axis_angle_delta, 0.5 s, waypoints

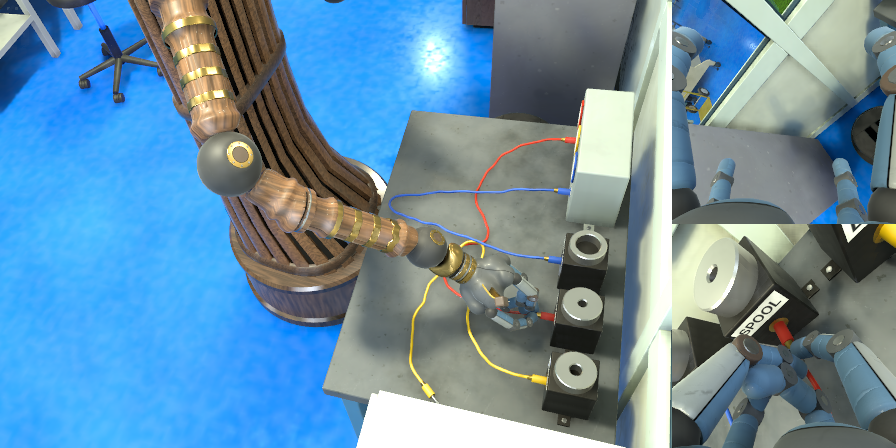R 835 -411 67, 79 10 -60, -60 -8 -80, 0, tips 0 19 150, 9 15 172, 0 -24 109, -8 13 172. L 575 481 400, 83 5 -56, 5 -100 -1, 195, tips 0 110 179, 110 0 179, 0 -110 179, -110 0 179. Camera 887 -1081 1282, -36 49 -80, 90 41 -15

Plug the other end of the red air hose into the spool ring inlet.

right position: -1.3 -0.1 -0.8; rotation: 0.04 -0.97 -0.25 0.8; gripper: 0.0; thumb: 0.0 0.6 -0.7; index: -1.6 -0.6 -1.1; middle: 0.0 -0.1 0.5; ring: 1.2 -1.0 -0.6
left position: 0.2 0.1 0.0
